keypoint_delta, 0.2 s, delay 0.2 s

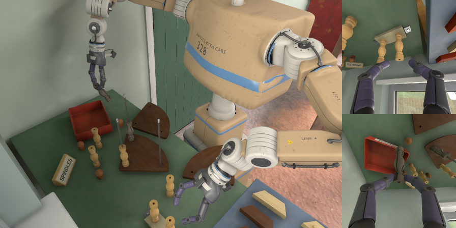R -306 579 845, -13 96 -23, 69 -8 -72, 18, tips 0 -17 145, 0 18 146. L 29 659 341, -60 77 -24, 37 0 -93, 42, tips 0 30 146, 0 -29 147. Base. Camera 802, 0 66 75, 100 0 0

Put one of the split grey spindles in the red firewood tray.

R444558525492498519460503532t500519492i500473487 L500500500t500500500i500501500 B500500500
